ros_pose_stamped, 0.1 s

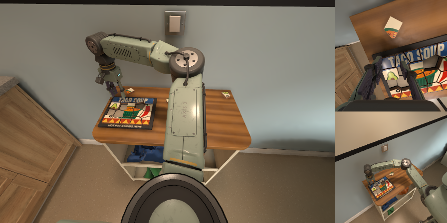R 709 326 911, 0 0 -100, -22 -98 0, 45. Base. Camera 234 9 1341, 66 8 -75, 12 -99 0
pose: {position: {x: 0.7094, y: 0.3259, z: 0.9106}, orientation: {x: -0.994, y: 0.110, z: 0.002, w: 0.002}}
gripper: {position: 0.0455}
base: {forward: 0.0000, left: 0.0000, turn_left: 0.000}

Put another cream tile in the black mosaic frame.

pose: {position: {x: 0.7645, y: 0.3112, z: 0.9086}, orientation: {x: -0.961, y: 0.277, z: 0.002, w: 0.002}}
